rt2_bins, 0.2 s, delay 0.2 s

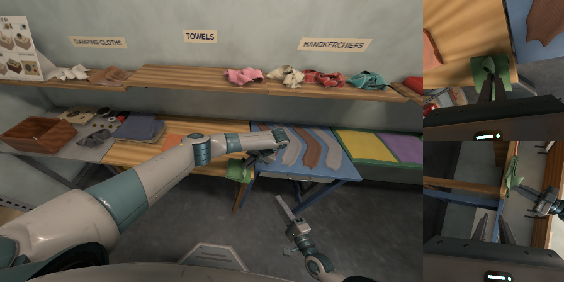R 420 -298 761, 93 31 -18, 17 5 98, 29. L 565 -135 823, 5 35 -93, -14 -92 -36, 7. Base. Camera 132 5 1486, 67 7 -74, 10 -100 0

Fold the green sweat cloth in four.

0 128 128 128 128 128 128 198 127 125 128 124 128 128 206 128 128 128
